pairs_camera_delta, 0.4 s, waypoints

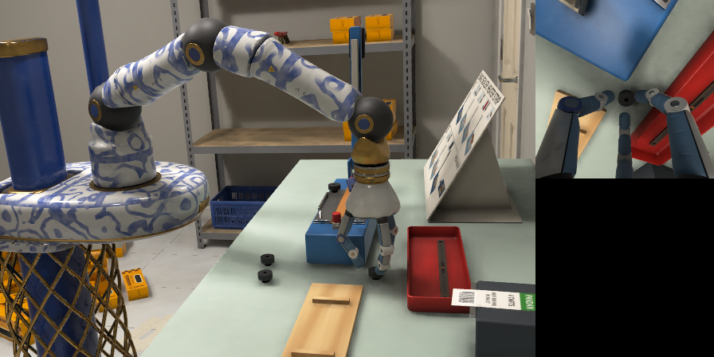R 186 144 1120, 7 96 28, 96 1 -27, 35, tips 0 -25 146, 22 13 147, -22 13 146. Base. Camera 1367, -7 -96 -28

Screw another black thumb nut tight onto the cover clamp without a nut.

position x=+2 y=+16 z=+5 rotation rx=+0.0 ry=+0.1 rz=+0.0 grip=-1 thumb thumb_x=+0 thumb_y=+1 thumb_z=+0 index index_x=+0 index_y=-1 index_z=+0 middle middle_x=+0 middle_y=+0 middle_z=+0 | base forward=+0 left=+1 turn_left=+0.0
